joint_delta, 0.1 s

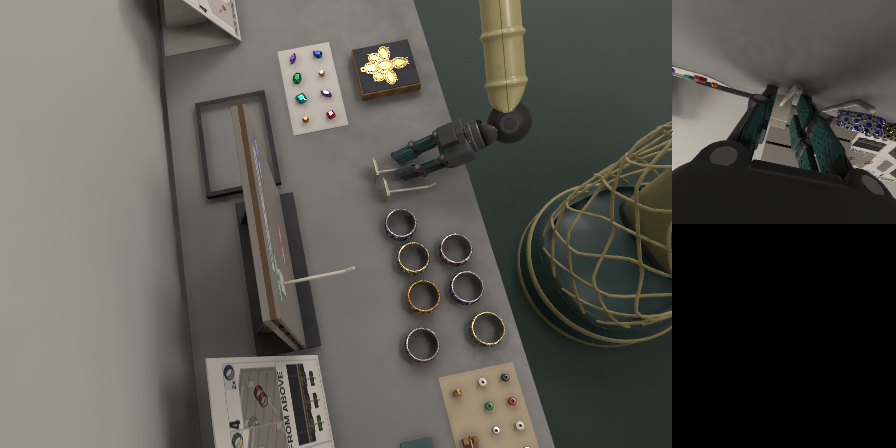R joints 81 59 53 123 -11 75 -60, 691 -329 30, 88 -20 -43, 22 97 0, 28. Torso joints 779. Base. Camera 994 88 1063, -10 -32 -94, -91 41 -4

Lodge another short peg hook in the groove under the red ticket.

R500500500500500500501472 B500500500
